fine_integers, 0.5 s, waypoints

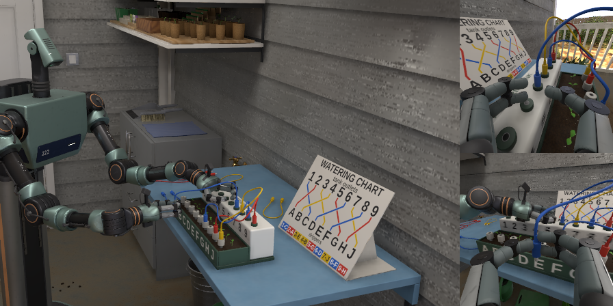R 694 -63 144, 38 92 1, 92 -38 9, 6, tips 0 -12 128, 12 10 130, -12 12 130. L 823 75 145, 94 -29 -19, -31 -95 -10, 23, tips 0 21 129, 12 -20 130, -12 -19 130. Base. Camera 1647 -1549 842, -44 85 -28, 89 46 2
69441,-6260,14357,-14535,-10632,-15618,590,0,-1230,12846,1152,950,12986,-1151,1190,13001,82288,7515,14488,22846,-4629,19151,2300,0,2060,12933,1151,-1951,13027,-1151,-1949,13043,0,0,0

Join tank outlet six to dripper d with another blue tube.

70851,3433,13734,-14838,-10307,-15466,0,0,-97,12148,1152,19,12462,-1152,161,12468,72649,14591,15020,22825,-4622,19164,2296,0,2043,12992,1151,-1952,13008,-1151,-1938,13028,-18,15,-4
